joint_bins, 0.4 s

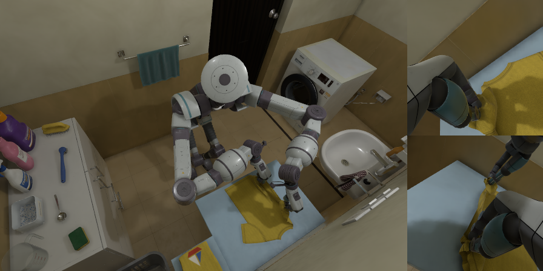R joints 120 28 -85 129 49 -95 97, 603 80 862, -1 9 -100, 100 4 0, 0, tips 21 52 153, 29 69 155, 6 64 155. L joints 131 38 -93 104 57 -80 69, 826 95 892, 0 10 -99, -100 -2 0, 0, tips 17 -46 153, 26 -62 154, 6 -63 154. Torso joints 284. Base. Camera 864 -553 2055, -48 32 -82, 48 88 6

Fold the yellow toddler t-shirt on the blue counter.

116 147 137 139 117 158 138 0 128 128 128 128 128 128 128 128 128 138 108 115 122 121 102 129 0 128 128 128 128 128 128 128 128 128 128 128 128 128
